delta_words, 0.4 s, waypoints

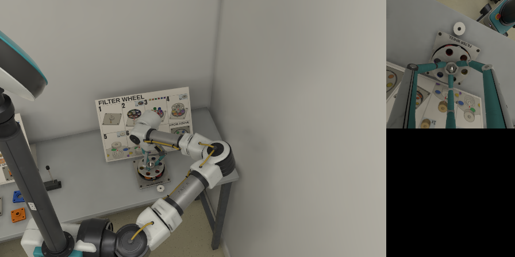R -132 1472 1025, -1 100 1, -98 -1 -17, 32, tips 0 -20 199, 20 12 199, -20 12 199. Base. Camera 1531, 3 76 64, 100 -4 0

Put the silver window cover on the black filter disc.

R down 4 tipaway 0 open 1t500499500i501500500m499500500 B500500500
